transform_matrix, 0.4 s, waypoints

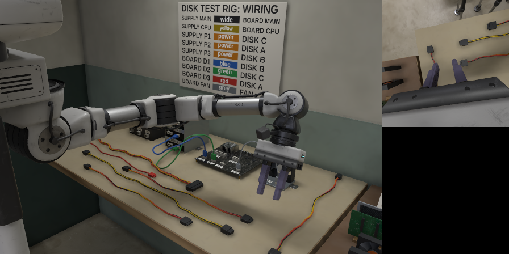R 645 -324 111, -44 -6 -89, -11 99 -1, 33. Base. Camera -4 -715 549, 66 67 -34, 71 -70 0
matrix: -0.889 -0.111 -0.444 0.645 -0.094 0.994 -0.061 -0.324 0.448 -0.012 -0.894 0.111; gripper: 0.033
base: 0.000 0.000 0.000

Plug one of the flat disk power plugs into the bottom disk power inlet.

matrix: -0.724 -0.129 -0.678 0.629 -0.083 0.992 -0.099 -0.388 0.685 -0.015 -0.728 0.066
